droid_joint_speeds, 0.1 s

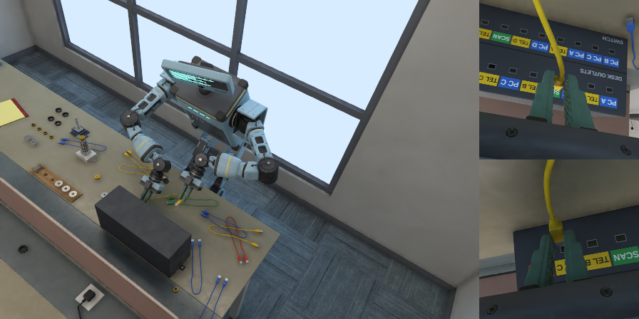R joints 103 9 -98 87 27 -75 90, 617 15 53, 72 1 -69, -1 100 0, 13. L joints 122 53 -100 128 40 -74 84, 550 215 178, 71 0 -70, 0 100 0, 13. Torso joints 380. Base. Camera 1343 876 1568, -62 -31 -72, -56 82 12

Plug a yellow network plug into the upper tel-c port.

[0.06, -0.06, 0.20, -0.32, 0.60, 0.14, -0.43, 1.00, 0.00, 0.00, 0.00, -0.01, 0.00, 0.01, 0.00, 1.00, 0.000, 0.000, 0.000, 0.00]
